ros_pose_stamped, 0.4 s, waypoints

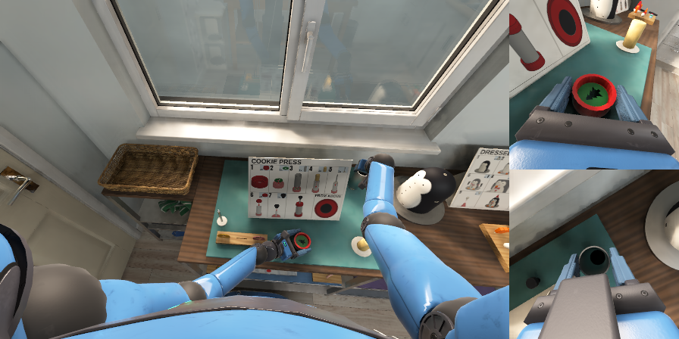R 700 -460 138, 47 -17 -86, -34 -94 0, 56. L 390 -178 30, 39 -84 -37, -91 -43 0, 77. Base. Camera 103 5 932, 58 4 -81, 7 -100 0
right_pose: {position: {x: 0.7003, y: -0.4605, z: 0.1378}, orientation: {x: 0.951, y: -0.168, z: 0.257, w: 0.043}}
right_gripper: {position: 0.0560}
left_pose: {position: {x: 0.3901, y: -0.1781, z: 0.0305}, orientation: {x: 0.700, y: -0.444, z: 0.472, w: 0.300}}
left_gripper: {position: 0.0772}
base: {forward: 0.0000, left: 0.0000, turn_left: 0.000}

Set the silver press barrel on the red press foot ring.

right_pose: {position: {x: 0.7002, y: -0.4603, z: 0.1435}, orientation: {x: 0.951, y: -0.168, z: 0.257, w: 0.043}}
right_gripper: {position: 0.0438}
left_pose: {position: {x: 0.3893, y: -0.1781, z: 0.0305}, orientation: {x: 0.700, y: -0.444, z: 0.472, w: 0.300}}
left_gripper: {position: 0.0610}
base: {forward: -0.0001, left: 0.0001, turn_left: 0.000}
